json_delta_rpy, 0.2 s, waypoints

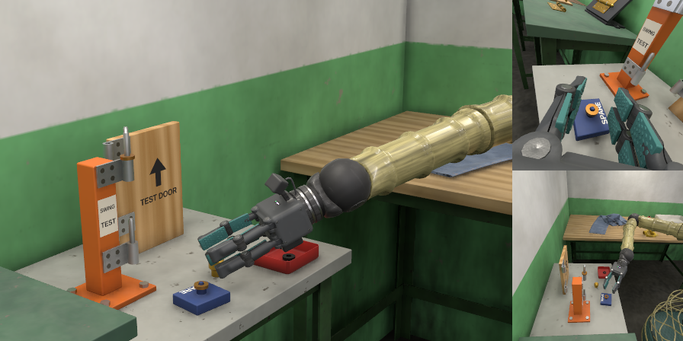R 683 62 81, 46 81 -38, 87 -50 0, 42. Camera -120 894 555, 63 -72 -28, -76 -65 -1

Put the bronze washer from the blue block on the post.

{"arm": {"position": {"x": 8.8, "y": 16.8, "z": -18.5}, "rotation": {"roll": -0.5, "pitch": 0.4, "yaw": -0.5}, "grip": 0.35}}
